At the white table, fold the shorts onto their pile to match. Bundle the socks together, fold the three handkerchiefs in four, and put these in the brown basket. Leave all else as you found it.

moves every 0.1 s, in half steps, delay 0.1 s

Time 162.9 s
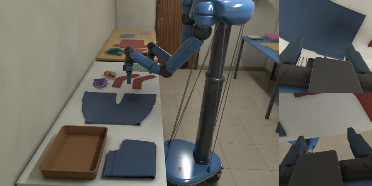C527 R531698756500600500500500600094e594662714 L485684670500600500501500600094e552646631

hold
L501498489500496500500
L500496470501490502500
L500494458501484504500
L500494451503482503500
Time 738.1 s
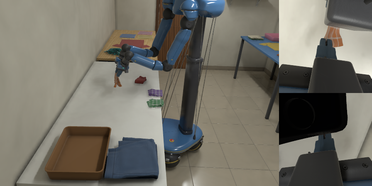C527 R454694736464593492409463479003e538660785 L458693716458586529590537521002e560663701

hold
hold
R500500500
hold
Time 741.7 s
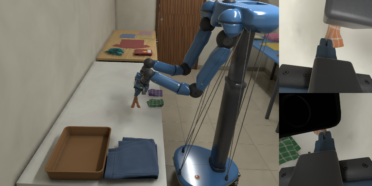C527 R500694646463593500407463501003e593660675 L499693626465586538593538500002e595663588

B493527494
B494523494
B495519495
B496514496
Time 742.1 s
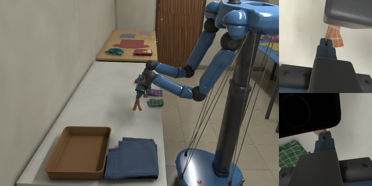C527 R503694637463593501407463503003e597660664 L502693617466586539593538498002e597663577

B497509498
B499505499
hold
hold
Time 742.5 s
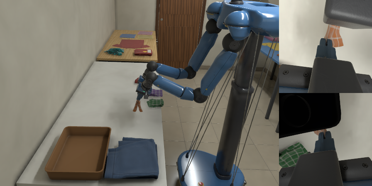C527 R504694634463593501407463504003e598660660 L503693614466586539593538497002e598663573

hold
hold
hold
hold
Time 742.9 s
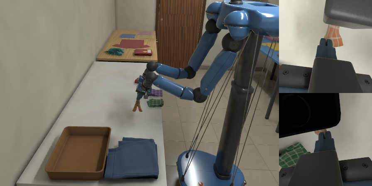C527 R504694634463593501407463504003e598660660 L503693614466586539593538497002e598663573

hold
hold
hold
hold
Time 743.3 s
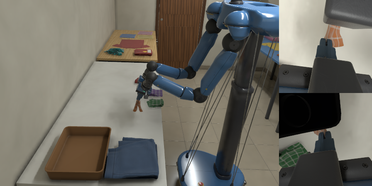C527 R504694634463593501407463504003e598660660 L503693614466586539593538497002e598663573

hold
R499510496501500504500 L499510496499500504500
R497522492501500508500 L497522492500500506500
R497528492499502509500 L497528491501502508500
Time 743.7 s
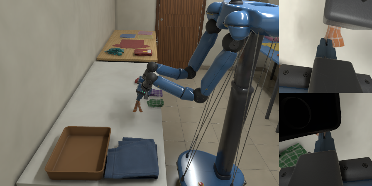C527 R504696634461592502408461503003e599660660 L503695614465585539592539497002e599663573

R497528492499502511500 L497528491499502511500
R499528492501500510500 L501528491499500511500
R504526492501500510500 L506526494499500509500
R509526495501500510500 L511526494499500511500
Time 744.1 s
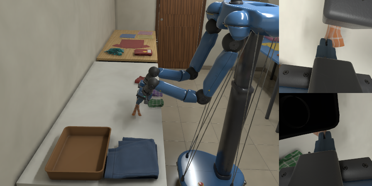C527 R503702632454589502411454504003e602662660 L502701612459582539589546496002e603664571

R516526497500500513500 L516526497500500513500
R523526499500500513500 L520524497500500513500
R527524499500500513500 L527522497500500513500
R529522499500500513500 L531522498502500512500
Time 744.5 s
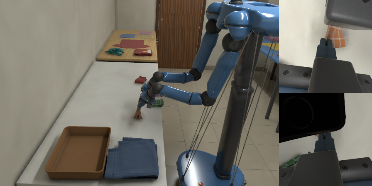C527 R507708631447585502416447504003e610665662 L506707611452578539584553496002e610667570

R534520499501500510500 L535520498501500510500
R537518498501500510500 L537518498499500511500
R540516499499502511500 L540516499499500511500
R542516498499502511500 L542514498501500510500
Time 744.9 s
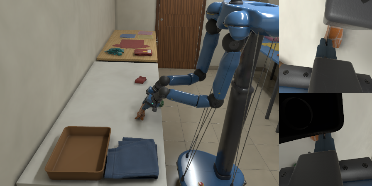C527 R515712630440580503420440504003e620667665 L514711611446574540580560496002e622668567

R544516498501500510500 L544516498501500510500
R542516498501500510500 L544518498499500511500
R542520498501500510500 L542518498499500511500
R540522499501500510500 L539520497501500508500
